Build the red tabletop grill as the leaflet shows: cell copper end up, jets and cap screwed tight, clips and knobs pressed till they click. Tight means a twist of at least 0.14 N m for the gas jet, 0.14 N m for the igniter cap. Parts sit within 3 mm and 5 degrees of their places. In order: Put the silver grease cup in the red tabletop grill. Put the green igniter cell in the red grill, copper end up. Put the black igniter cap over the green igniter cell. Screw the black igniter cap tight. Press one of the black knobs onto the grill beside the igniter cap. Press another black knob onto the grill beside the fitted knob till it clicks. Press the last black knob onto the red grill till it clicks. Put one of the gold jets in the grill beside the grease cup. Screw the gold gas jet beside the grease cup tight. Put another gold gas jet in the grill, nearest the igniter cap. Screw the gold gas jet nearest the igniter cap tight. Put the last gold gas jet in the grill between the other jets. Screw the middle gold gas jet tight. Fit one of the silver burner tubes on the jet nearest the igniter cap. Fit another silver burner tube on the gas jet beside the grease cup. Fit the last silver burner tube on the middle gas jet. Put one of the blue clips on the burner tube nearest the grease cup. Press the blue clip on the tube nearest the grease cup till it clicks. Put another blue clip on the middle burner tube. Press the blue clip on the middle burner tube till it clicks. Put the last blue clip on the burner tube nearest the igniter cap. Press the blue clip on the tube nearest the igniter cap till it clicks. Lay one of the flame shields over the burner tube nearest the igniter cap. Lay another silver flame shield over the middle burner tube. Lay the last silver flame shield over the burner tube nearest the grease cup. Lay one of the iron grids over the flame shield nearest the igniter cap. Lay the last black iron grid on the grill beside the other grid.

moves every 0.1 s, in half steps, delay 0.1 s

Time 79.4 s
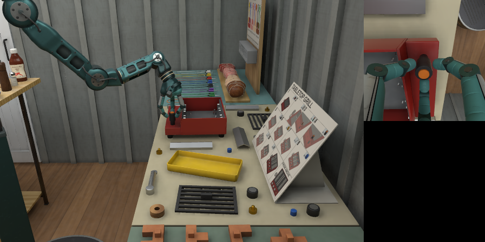C523 R486627577499600500411499546034t500475652i522512652m478513652e413579560

R499502498500400500500
R500500500501420498500
R500500500501460498500
R501500498
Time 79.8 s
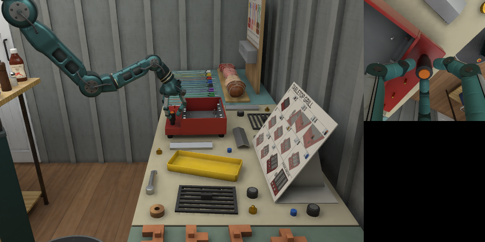C523 R486627577500600500401500486035t500474652i522513652m478513653e409583553

hold
hold
R500500500500502500500t500504500i497498500m504497500
R500500500500506500500
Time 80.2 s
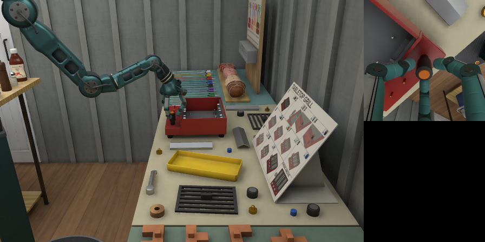C523 R486627577500600500401500485035t500474652i522513652m478513653e408584553

R500500500500516500500t500504501i497498501m505497500
R498500499500532500500t500499500i499500500m501499499
R498500501499558502500t500505498i493496497m508495496
R499500502499584502500t500509496i488493494m512493494
